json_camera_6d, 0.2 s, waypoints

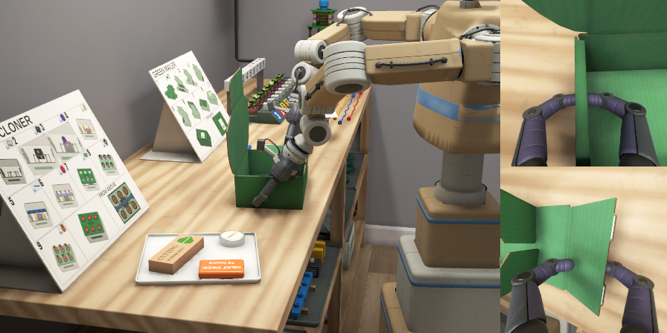R 98 -33 2072, -27 96 1, 6 1 100, 26, tips 0 -22 130, 0 21 131. L 11 86 1740, -59 74 31, 12 -30 95, 4, tips 0 9 129, 0 -11 129. Base. Camera 1409, 0 -96 -29
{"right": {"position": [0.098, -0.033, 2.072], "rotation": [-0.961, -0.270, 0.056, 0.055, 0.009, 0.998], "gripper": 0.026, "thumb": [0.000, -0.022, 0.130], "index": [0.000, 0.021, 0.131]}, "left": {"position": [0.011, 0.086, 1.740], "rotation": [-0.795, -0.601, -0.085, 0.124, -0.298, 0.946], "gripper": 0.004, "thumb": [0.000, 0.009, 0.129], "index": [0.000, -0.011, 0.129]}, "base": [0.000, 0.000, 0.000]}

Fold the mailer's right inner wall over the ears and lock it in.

{"right": {"position": [0.092, -0.069, 2.016], "rotation": [-0.970, -0.234, 0.067, 0.066, 0.013, 0.998], "gripper": 0.025, "thumb": [0.000, -0.022, 0.130], "index": [0.000, 0.021, 0.131]}, "left": {"position": [0.011, 0.094, 1.743], "rotation": [-0.790, -0.607, -0.088, 0.126, -0.301, 0.945], "gripper": 0.000, "thumb": [0.000, -0.006, 0.119], "index": [0.000, 0.011, 0.114]}, "base": [0.000, -0.001, 0.000]}
